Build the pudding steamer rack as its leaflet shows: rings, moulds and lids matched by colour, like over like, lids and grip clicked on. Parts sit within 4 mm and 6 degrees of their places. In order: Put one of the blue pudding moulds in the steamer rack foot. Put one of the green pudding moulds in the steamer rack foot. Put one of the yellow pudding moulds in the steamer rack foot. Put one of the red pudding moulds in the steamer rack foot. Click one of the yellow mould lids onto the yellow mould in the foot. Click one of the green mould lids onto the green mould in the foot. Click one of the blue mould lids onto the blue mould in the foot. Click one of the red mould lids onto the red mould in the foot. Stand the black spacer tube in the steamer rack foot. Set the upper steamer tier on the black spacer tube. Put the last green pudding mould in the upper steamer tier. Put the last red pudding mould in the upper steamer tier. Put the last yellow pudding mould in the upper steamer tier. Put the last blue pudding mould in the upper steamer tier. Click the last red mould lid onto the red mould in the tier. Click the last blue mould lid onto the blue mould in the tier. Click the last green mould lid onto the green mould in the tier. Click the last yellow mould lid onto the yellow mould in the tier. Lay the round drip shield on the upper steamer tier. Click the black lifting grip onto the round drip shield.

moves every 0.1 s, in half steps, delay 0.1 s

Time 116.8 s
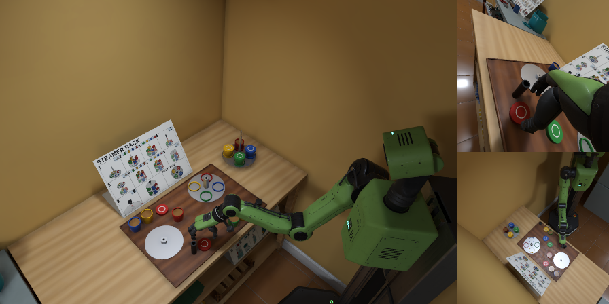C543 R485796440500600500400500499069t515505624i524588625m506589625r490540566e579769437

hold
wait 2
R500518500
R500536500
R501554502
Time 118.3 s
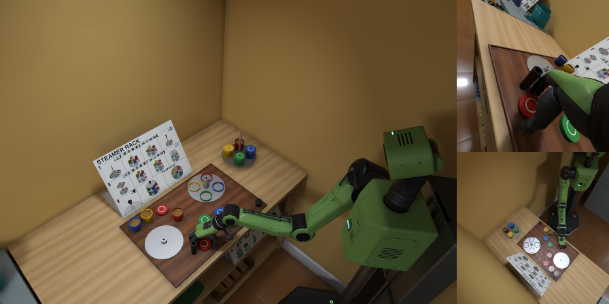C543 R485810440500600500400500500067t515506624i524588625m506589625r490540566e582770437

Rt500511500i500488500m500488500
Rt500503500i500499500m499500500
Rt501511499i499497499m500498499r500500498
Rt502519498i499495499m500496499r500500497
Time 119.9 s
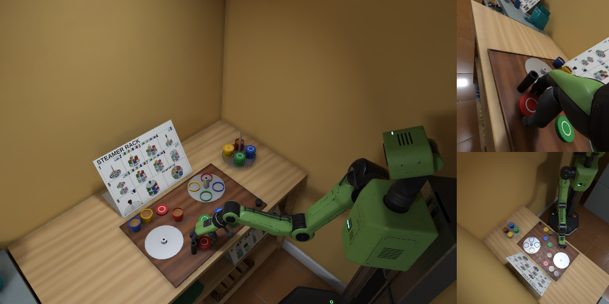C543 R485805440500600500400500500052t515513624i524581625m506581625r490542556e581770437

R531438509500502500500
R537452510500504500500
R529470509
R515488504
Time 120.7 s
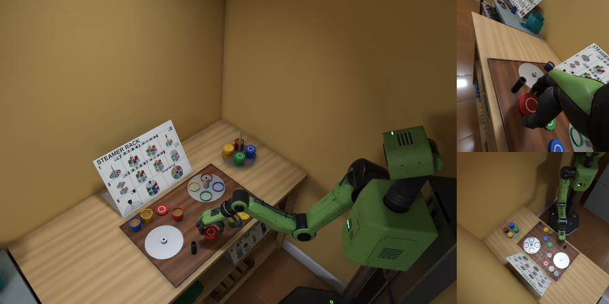C543 R492790442500600500400500502052t515514624i524581625m506581625r490542556e583771438

R500500500500500500500 B500500492
B500500477
B500500459
R502498503 B500500445
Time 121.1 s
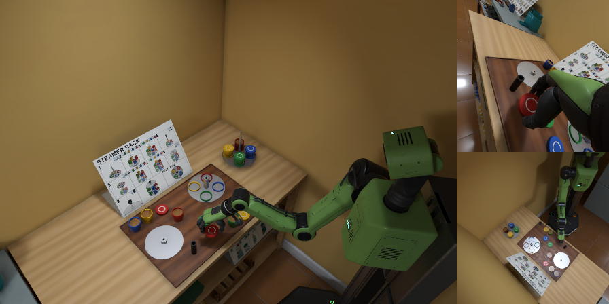C543 R494790446500600500400500504052t515514624i524581625m506581625r490542556e584771439

B500500435
R501500502 B500500430
B500500428
B500500432
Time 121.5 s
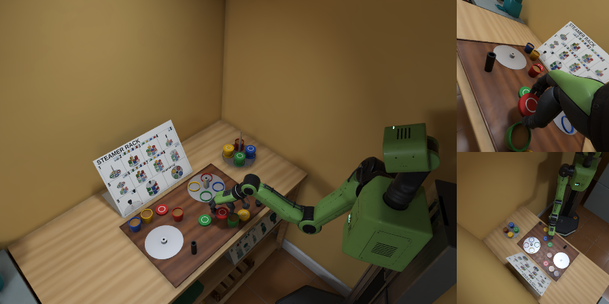C543 R505790470500600500402500522052t515514624i524581625m506581625r490542556e593771448

B500500439
Rt500518498r500501500 B500500451
B500500466
R499500498 B500500483
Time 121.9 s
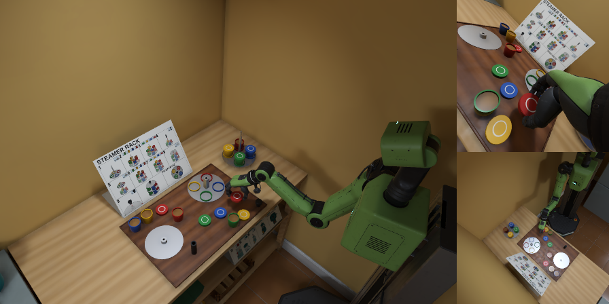C543 R521790492500600500408500539052t515514624i524581625m506581625r490542556e603771454

B504500490
R497500500 B513500483
B525499466
R496502505 B536498450
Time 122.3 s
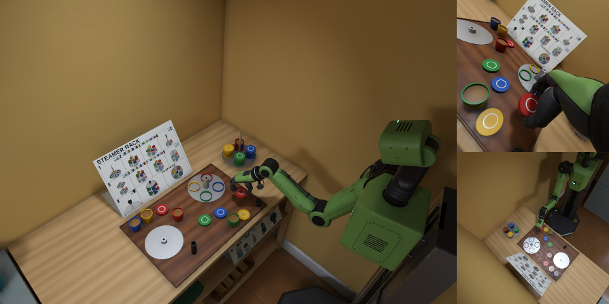C543 R525790498500600500410500544052t514513624i524581625m506581625r490543556e605771457

R499504506 B544498439
B549497433
B551497429
B550497430
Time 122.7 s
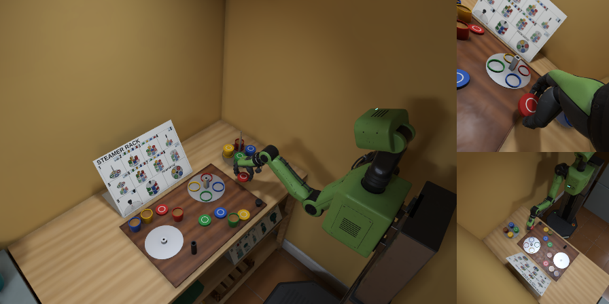C543 R529790526500600500419500558052t514513625i524581625m506581625r490543556e601771471

B546497436
B539498446
B529499461
B517499477
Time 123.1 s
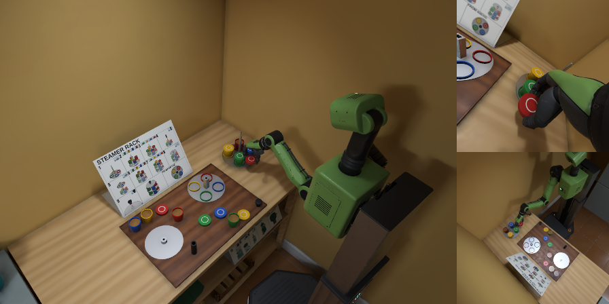C543 R540791555500600500431500573052t514513624i524581625m506581625r490543556e600771487

R501496494
R499496496
hold
hold
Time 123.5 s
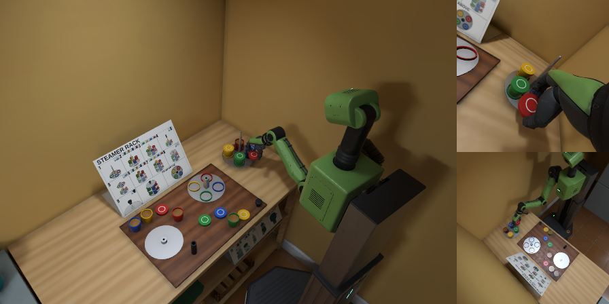C543 R543790560500600500434500575052t514513625i524581625m506581625r490543556e600771490

hold
hold
hold
R500498517500504500500
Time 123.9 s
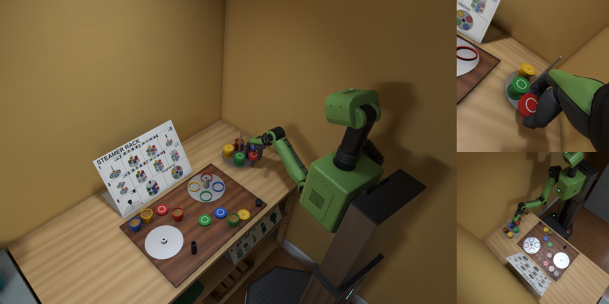C543 R542790560500600500434500575052t514513624i524581625m506581625r490543556e600771490

R499500540500508500500
R496500570500514500500t502518497
R493498592500516500500
R478492600500514500500
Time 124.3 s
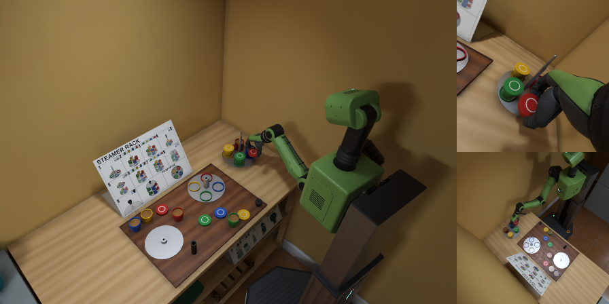C543 R542790568500600500438500579052t514513624i524581625m506581625r490543556e600768496

R467490593501508502500
R453486578
R447486566501498502500
R443490551500494500500
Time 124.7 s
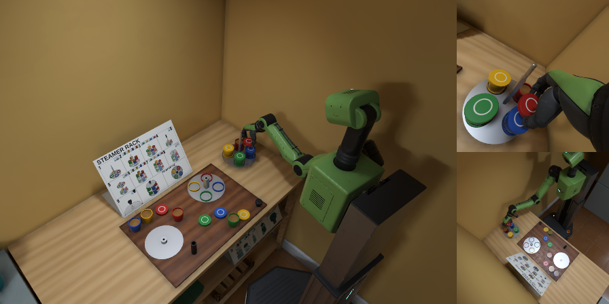C543 R535789587500600500444500583052t515513624i524581625m506581625r490543556e593756511

R449502535502494499500
R466518517503496500500
R485530506501498502500
R496522501
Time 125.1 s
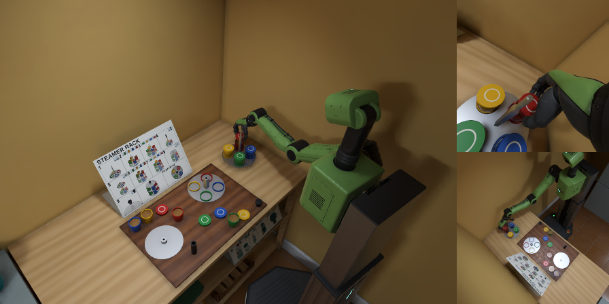C543 R525789595500600499441501581052t515513624i524581625m506581625r490543556e586743519

hold
hold
hold
hold
hold
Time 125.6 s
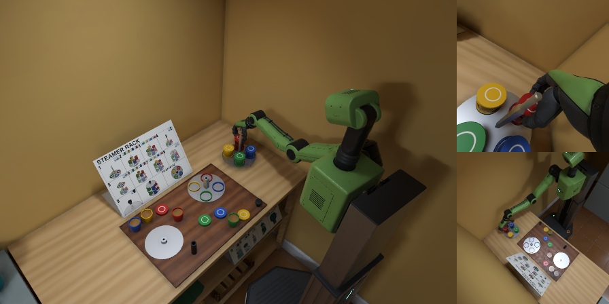C543 R525792595500600500441500581052t515513624i524581625m506581625r490543556e585743519

hold
R500514500t502530494i498484498m500486497
R499528498t504544485i498476495m500478494r500500501
R499532498t505546484i498475495m500477494
R500526500t505547483i497474494m500477493r499500500
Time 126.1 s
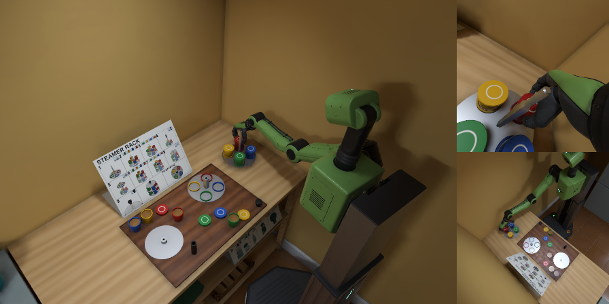C543 R525796595500600500441500581051t515514624i524580625m506580625r490543556e585743519

R500514500
R502508499m499476493r500500499
hold
hold
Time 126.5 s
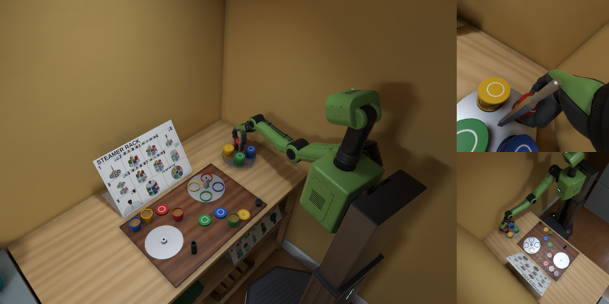C543 R525798595500600500441500581050t515515624i524580625m506580625r490543556e585743519

R500512500
R500522500
R502528499
R502534499
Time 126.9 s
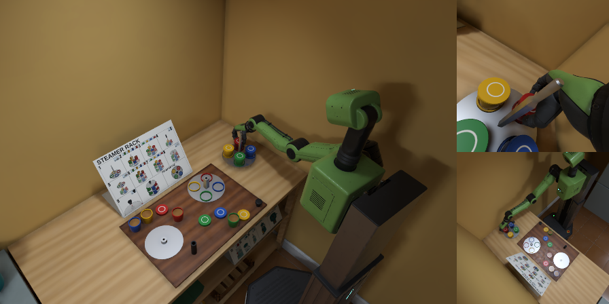C543 R524798595499600501441499581050t515514624i523580625m506580625r490543556e585742519

R502534499
hold
hold
R503520498
R503508498
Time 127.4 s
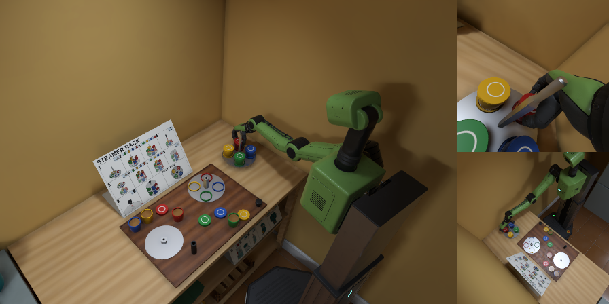C543 R524799595499600501441499581051t515513624i523579625m506579624r490543556e584741520

R503492498
R503474498
R502462499
R500462500
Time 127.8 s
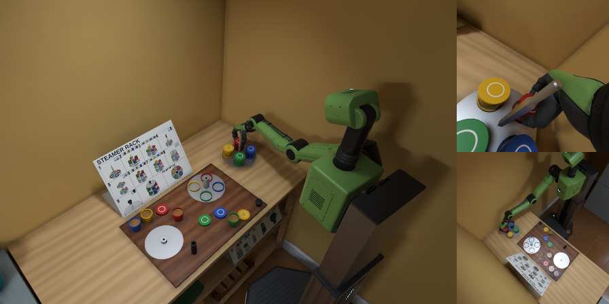C543 R525797595500600499441500581051t515513624i523579625m505579625r490543556e585743519

R500478500
hold
hold
hold
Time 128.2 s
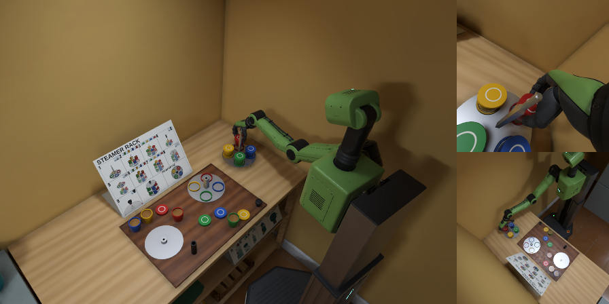C543 R525792595500600500441500581051t515513624i523579625m505579625r490543556e585743519

hold
hold
hold
R498512501
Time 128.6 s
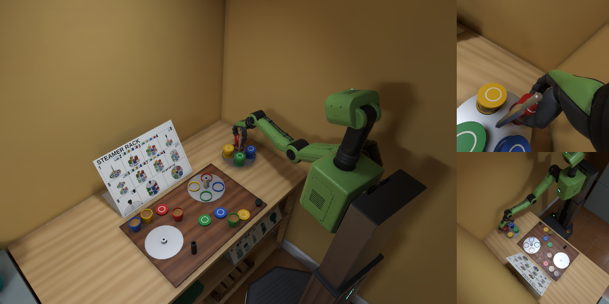C543 R525792595500600500441500581051t515513624i523579625m505579625r490543556e585743519

R498526501
R497532500
R499528498t503537490i499481497m500483495
R500516500t501513499i500494500m500494499
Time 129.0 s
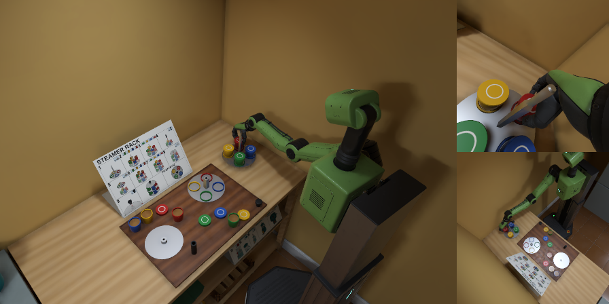C543 R524797595500600499441500581051t515513624i523579625m505579625r490543556e585742519

Rt500499500i500501500m500501500
Rt500498500i499502500m500502500
Rt500498500i499503500m500503500
Rt500497500i499504500m500504500
